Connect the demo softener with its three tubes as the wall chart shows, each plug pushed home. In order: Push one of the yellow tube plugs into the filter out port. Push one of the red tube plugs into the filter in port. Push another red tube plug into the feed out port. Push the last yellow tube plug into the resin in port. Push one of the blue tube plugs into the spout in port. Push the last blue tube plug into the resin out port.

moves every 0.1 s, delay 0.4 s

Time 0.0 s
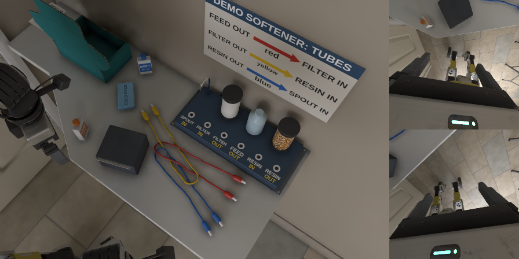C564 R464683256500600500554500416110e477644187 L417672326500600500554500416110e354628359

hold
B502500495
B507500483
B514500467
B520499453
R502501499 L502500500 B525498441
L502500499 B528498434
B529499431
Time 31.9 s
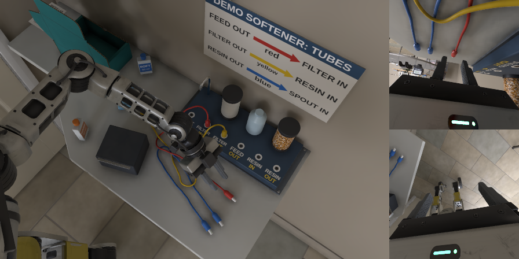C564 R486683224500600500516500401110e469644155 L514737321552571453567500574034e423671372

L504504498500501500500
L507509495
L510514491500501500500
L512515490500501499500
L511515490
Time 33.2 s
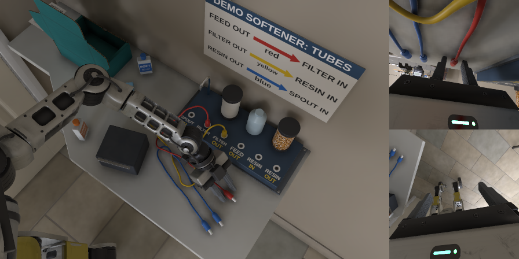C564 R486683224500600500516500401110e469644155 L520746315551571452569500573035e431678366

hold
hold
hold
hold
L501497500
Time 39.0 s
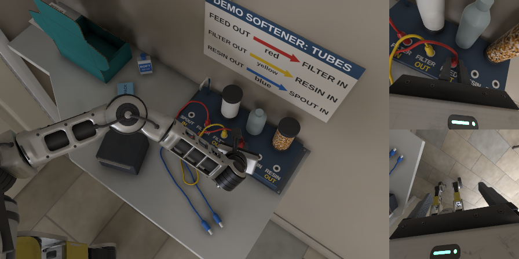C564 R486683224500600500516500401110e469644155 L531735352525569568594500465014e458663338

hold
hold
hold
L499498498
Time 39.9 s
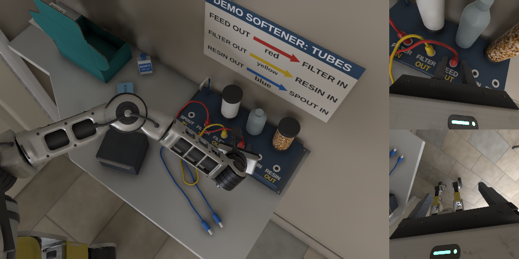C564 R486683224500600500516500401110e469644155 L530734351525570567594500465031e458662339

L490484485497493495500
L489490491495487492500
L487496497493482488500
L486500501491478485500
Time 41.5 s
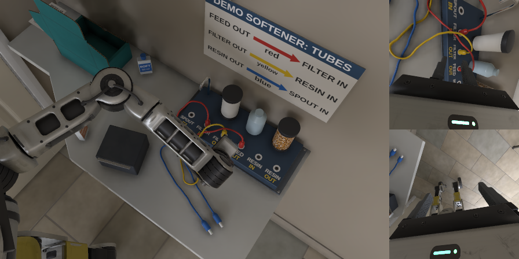C564 R486683224500600500516500401110e469644155 L510724345507580560557448563034e450657351

L487500508498472487500
L486500509499472488500
L486500510500472488500
L487499510500472488500
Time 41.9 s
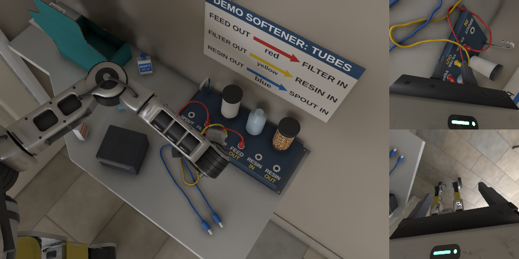C564 R486683224500600500516500401110e469644155 L505724348500582557521444580034e448658354

L487499510501472489500
L486499510501472489500
L486499510502472489500
L486499510503472490500e492498506
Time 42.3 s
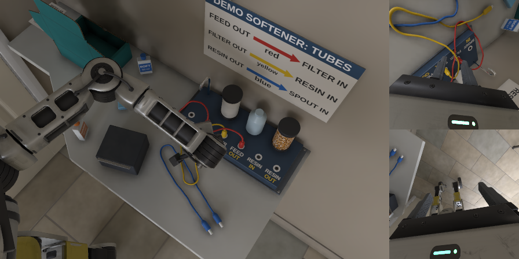C564 R486683224500600500516500401110e469644155 L499724353491584554470446579034e443660359

L486500511504471490500
L486500511505471490500
L485500511505471491500
L485499511506472491500
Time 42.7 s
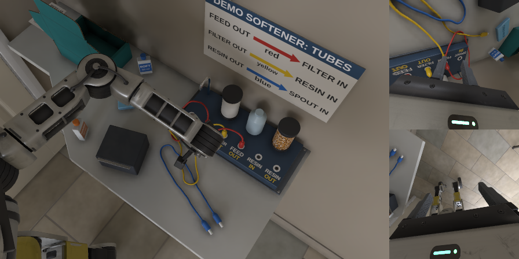C564 R486683224500600500516500401110e469644155 L494723357484585551437452560034e440661361

L486499512507472491500
L486500511507472491500
L486500511508472492500
Re500500500 L485500512509472492500e495495504
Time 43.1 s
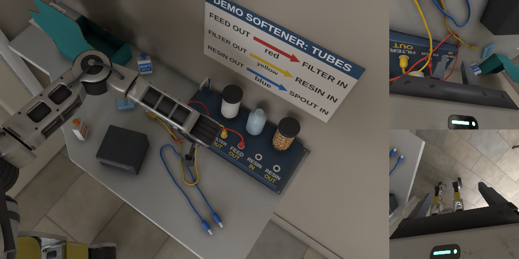C564 R486683224500600500516500401110e469644155 L487723362475584548412460524034e437661364

L485501512509472492500e496493503
L485501512510472492500
L485501512510472493500
L484502513511473494500
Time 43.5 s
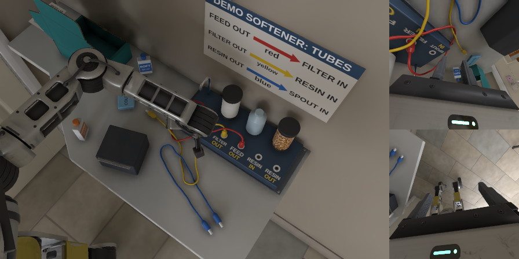C564 R486683224500600500516500401110e469644155 L481723366466583545406472481034e434662366

L484505512510476495500
L486509510508482495500
L490511508506488497500
L494511505503494499500
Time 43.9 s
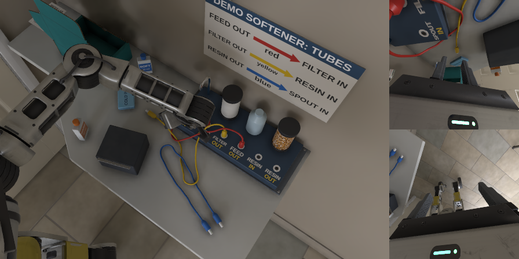C564 R486683224500600500516500401110e469644155 L474724373456580540424490436034e430661368

L497508503
hold
hold
hold
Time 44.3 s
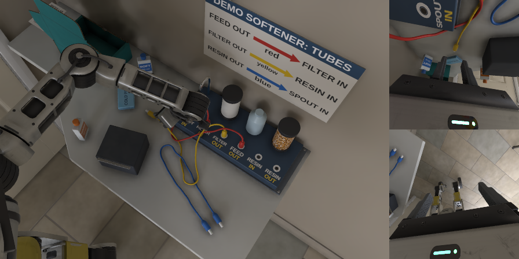C564 R486683224500600500516500401110e469644155 L469728376452579538438500422034e428663370

L498503501500500499500
L496508502499500498500
L494513503498500498500
L493516504498501498500
L492518505498501497500
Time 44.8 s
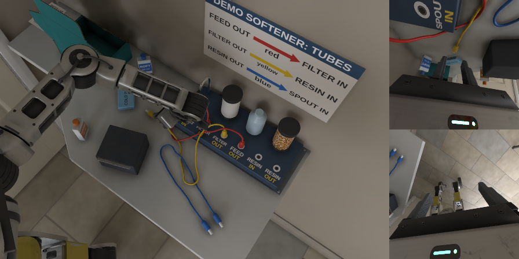C564 R486683224500600500516500401110e469644155 L468729377452579538438500422034e428664370

L491518505
L490518506
L491518507500500499500
L491517507
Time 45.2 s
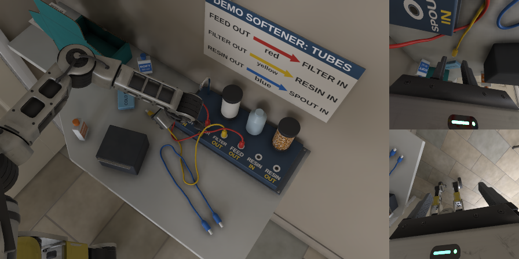C564 R486683224500600500516500401110e469644155 L466735378455581537437500422034e425665371

L492514506
L495510505
L498505503
L499502501
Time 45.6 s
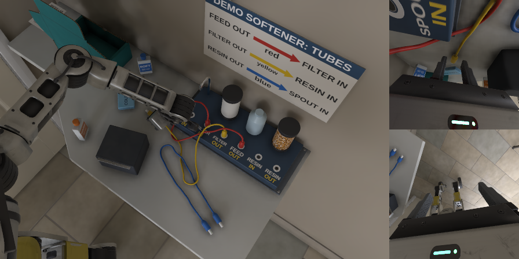C564 R486683224500600500516500401110e469644155 L462743381456582536437501422034e421668373

hold
L499501500500500500465
hold
hold
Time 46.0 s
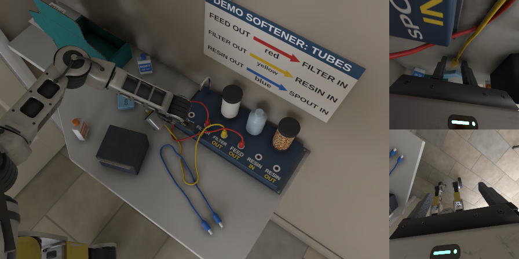C564 R486683224500600500516500401110e469644155 L460746383456582536437501422034e420669373

hold
hold
hold
L501496501500501500500
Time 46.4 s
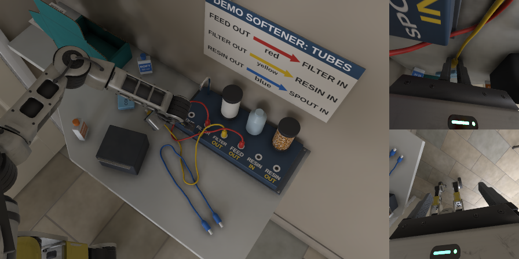C564 R486683224500600500516500401110e469644155 L460746382456583536437501422014e420669373

L501490500500502501500
L502484498498506501500
L504482495496511502500
L506484493494518504500
L508488490493524505500e502491500
L509490489492527506500
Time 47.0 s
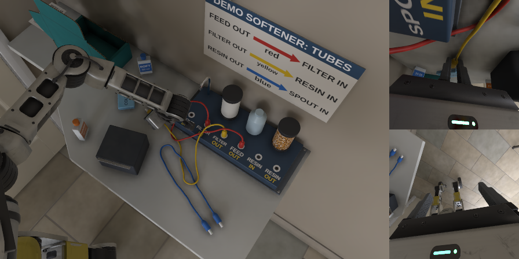C564 R486683224500600500516500401110e469644155 L460743382457582537435500424014e419668374

L511491488492528506500
L511492487493528507500
L512491486494528507500
L512491486495528507500
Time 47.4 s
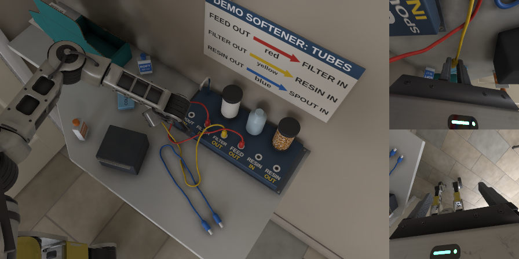C564 R486683224500600500516500401110e469644155 L463737379463583541416489446014e419664374

L512491486495529508500
L513492486496529509500
L514492486496528508500
L514492485497528509500
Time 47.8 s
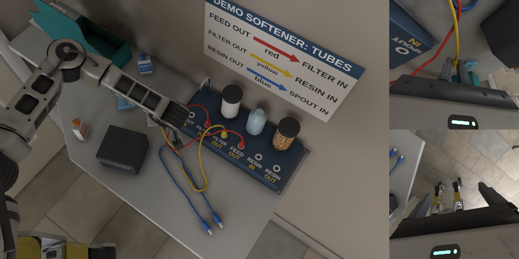C564 R486683224500600500516500401110e469644155 L468733373473585546404476487014e420663374

L514492484498529509500e510492495
L515492484498529509500
L516492485499528509500
L516493485500528510500
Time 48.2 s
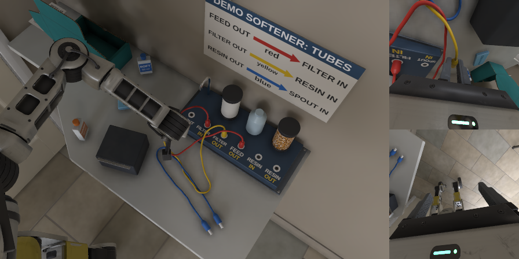C564 R486683224500600500516500401110e469644155 L474730367483585550411465530014e423661373

L517493485501528511500
L517493485501528511500
L518493485502528510500
L518493485502528511500
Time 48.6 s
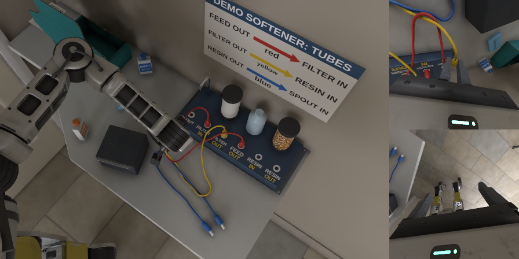C564 R486683224500600500516500401110e469644155 L480726360494584554437455563014e428658370

L519494485503527511500e514490489
L520495486504527511500
L521495487505527512500
L521495487506527512500
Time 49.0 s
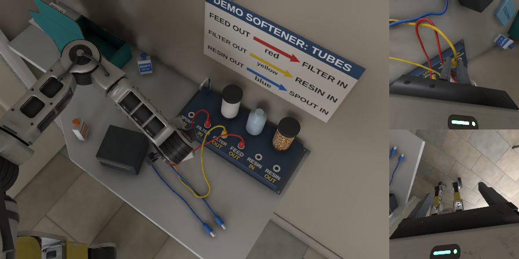C564 R486683224500600500516500401110e469644155 L488723354504582557477446581014e433656366

L521496487506527512500
L522497489507527512500
L523497490508526512500
L524498491508526513500
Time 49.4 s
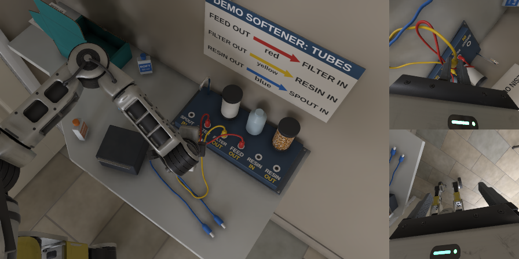C564 R486683224500600500516500401110e469644155 L496721348513580559520440577014e440653361

L524498491509526513500
L525499493510525513500
L525500494510525513500
L526501495511525513500
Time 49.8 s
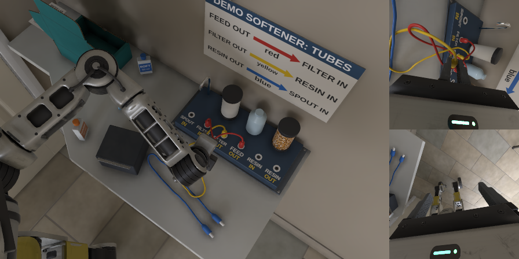C564 R486683224500600500516500401110e469644155 L506720343522576561558440555014e446651355

L526502497512524513500
L527502499512524514500
L528503500512524514500
L529504501513523514500
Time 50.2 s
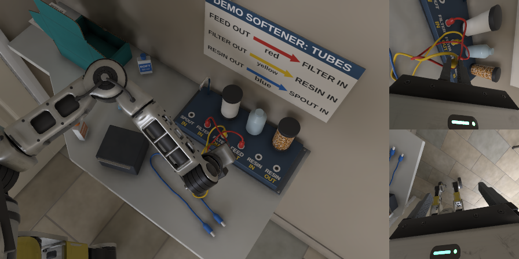C564 R486683224500600500516500401110e469644155 L517719340530573562584449519014e451650348

L528506503514522514500e510512486
L528507505514522513500
L527509506514520512500
L522513505511516510500e507516488
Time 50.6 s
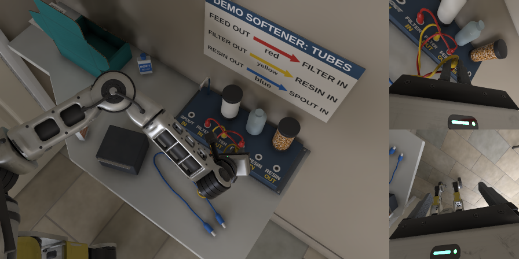C564 R486683224500600500516500401110e469644155 L529721340538568563592468479014e456652341

L514516503508511507500e504520494
L507515502504506503500e502517497
L503512501
hold
